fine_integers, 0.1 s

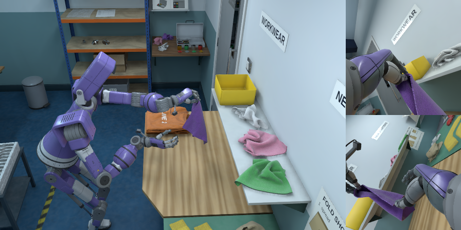R 580 -55 1044, 86 45 25, 47 -88 -2, 60, tips 15 9 124, 21 84 126, 4 84 126, -13 85 122. L 724 11 1241, 73 38 -57, -51 -26 -82, 0, tips 13 -39 124, 21 -53 126, 3 -53 127, -13 -47 122. Base. Camera 511 -1472 2141, 4 83 -56, 100 -4 1
57967,-5513,104431,-16684,-3920,-21463,6019,1517,902,12436,2079,8440,12566,398,8404,12552,-1267,8516,12196,72380,1116,124135,-19222,11680,-6118,0,1311,-3919,12394,2146,-5304,12641,280,-5348,12676,-1263,-4722,12172,0,0,0

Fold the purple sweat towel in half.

57980,-5138,104431,-16778,-3788,-21588,5345,1517,1402,12436,2079,8040,12566,398,7904,12552,-1267,8016,12196,72373,1110,124145,-19223,11692,-6127,0,2052,-7877,10026,1784,-2559,11199,473,-3890,11811,-1261,-4771,12167,6,1,0
